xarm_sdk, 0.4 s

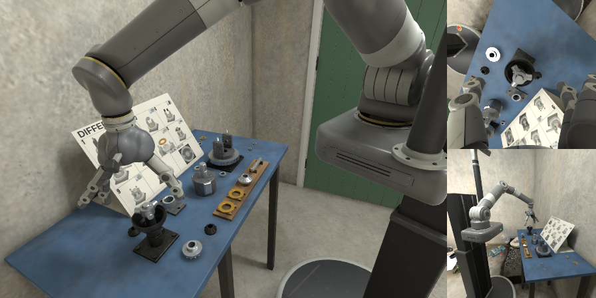R 340 569 167, 0 -1 -100, 60 80 -1, 151, tips 0 -88 177, 30 124 158, 0 86 179, -30 125 157. Base. Camera -151 677 520, 71 -52 -47, -62 -78 -7
arm.set_servo_cartesian([339.8, 568.6, 166.5, -179.7, 0.4, 143.1])
arm.set_gripper_position(841)
arm.move_thumb(0.0, -88.4, 176.6)
arm.move_index(30.3, 123.7, 158.0)
arm.move_middle(0.0, 85.7, 179.0)
arm.move_ring(-30.3, 124.7, 156.6)
base.move(0.0, 0.0, 0.0)

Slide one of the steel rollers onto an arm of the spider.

arm.set_servo_cartesian([360.8, 556.4, 173.2, -180.0, 0.3, 147.2])
arm.set_gripper_position(671)
arm.move_thumb(0.0, -73.6, 175.8)
arm.move_index(30.3, 124.3, 157.5)
arm.move_middle(0.0, 67.8, 178.2)
arm.move_ring(-30.3, 125.1, 156.5)
base.move(0.2, 0.0, 0.0)
